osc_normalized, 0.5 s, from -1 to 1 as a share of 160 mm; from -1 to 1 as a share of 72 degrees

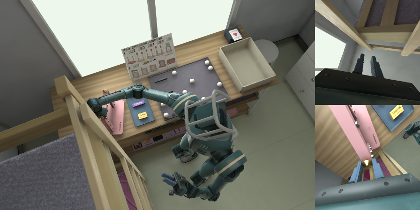R 514 -511 290, 0 0 -100, -71 70 0, 28. L 395 89 567, 44 -57 69, 24 82 53, 20. Base. Camera 453 247 1800, -18 -37 -91, -84 54 -6

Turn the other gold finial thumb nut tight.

[0.000, 0.000, 0.000, 0.000, 0.000, -0.423, 1.00, 0.000, 0.000, 0.000, 0.000, 0.000, 0.000, 0.63, 0.000, 0.000, 0.000]
